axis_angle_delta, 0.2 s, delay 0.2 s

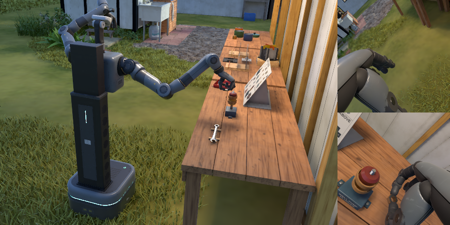R 87 -853 1033, -1 0 -100, 17 -99 0, 5, tips 17 30 108, 25 59 109, 6 45 65, -13 42 58. L 577 184 1253, 0 0 -100, -100 -1 0, 96, tips 17 13 122, 29 -106 123, 6 -107 125, -18 -107 121. Base. Camera -1837 -1078 1719, 87 27 -41, 31 -95 4

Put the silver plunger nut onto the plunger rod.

right position: 4.1 -3.1 0.9; rotation: -0.86 -0.28 0.43 0.6; gripper: 0.0; thumb: 0.1 0.3 -0.1; index: 0.0 -0.4 -0.2; middle: 0.0 0.0 0.0; ring: 0.0 0.0 0.0
left position: 0.0 0.0 0.0; rotation: 0.51 0.86 0.00 0.1
base: 0.0 0.0 0.0
